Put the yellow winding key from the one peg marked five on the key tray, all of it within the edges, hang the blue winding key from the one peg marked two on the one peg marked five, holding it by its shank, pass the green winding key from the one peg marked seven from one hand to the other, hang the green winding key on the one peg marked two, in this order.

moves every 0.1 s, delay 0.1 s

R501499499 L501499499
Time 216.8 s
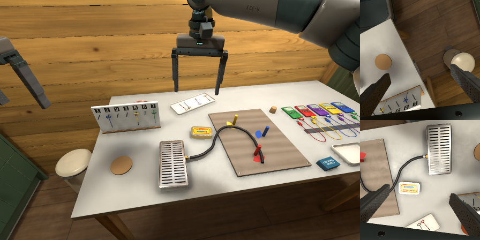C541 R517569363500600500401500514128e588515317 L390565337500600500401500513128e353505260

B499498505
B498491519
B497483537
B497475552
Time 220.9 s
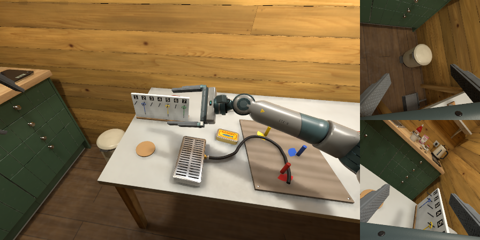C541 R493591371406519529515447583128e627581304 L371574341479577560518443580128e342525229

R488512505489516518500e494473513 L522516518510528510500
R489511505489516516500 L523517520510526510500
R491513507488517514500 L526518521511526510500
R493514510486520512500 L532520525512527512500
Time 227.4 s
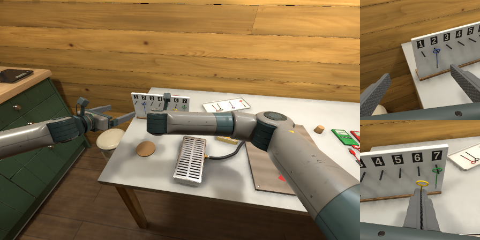C541 R501617389516558580589527463001e576582323 L434611390535538586593500462128e348572276

R555486487499528533500
R553489493499528533500
R550493502498528532500
R548496510498527532500
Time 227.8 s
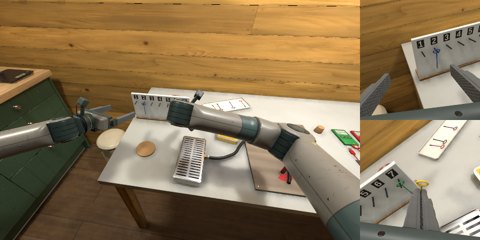C541 R517613385516565574560553440001e587588319 L434611390535538586593500462128e348572276

R545500518499527531500
R543503525499526531500
R540506532499526530500
R539507538499526530500
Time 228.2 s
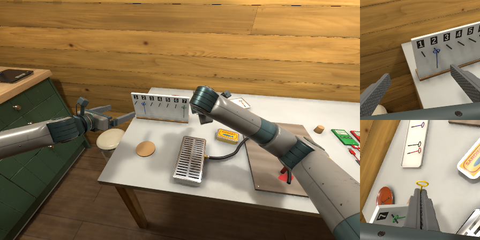C541 R534614392512573567510566426001e597598313 L434611390535538586593500462128e347572276

R538508541500525530500
R537509542500525530500
R537509542500525530500
R537509542500525530500
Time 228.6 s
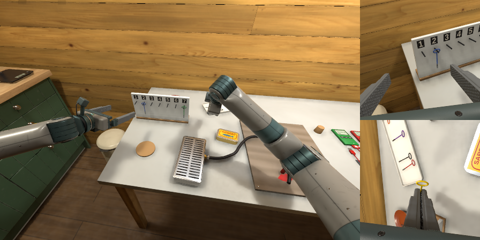C541 R546617406504578563464560429001e598602310 L434611390535538586593500462128e347572276

R537508542500525530500
R537508543500525530500
R536507543500525530500
R536507543500525530500
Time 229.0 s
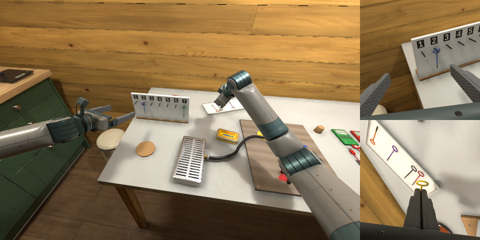C541 R559620421494579562426538444001e596603310 L434611390535538586593500462128e347572276

R535506542500525529500
R533506539500523528500
R527504531500519522500
R519502522501514515500
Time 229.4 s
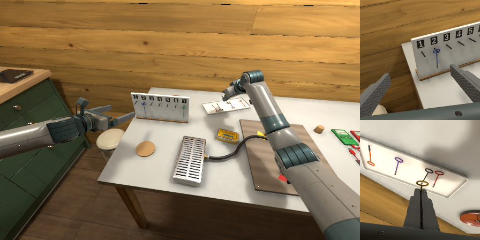C541 R571624436485576563405508469001e592599314 L434611390535538586593500462128e347571276

R510500512501508508500
hold
hold
hold
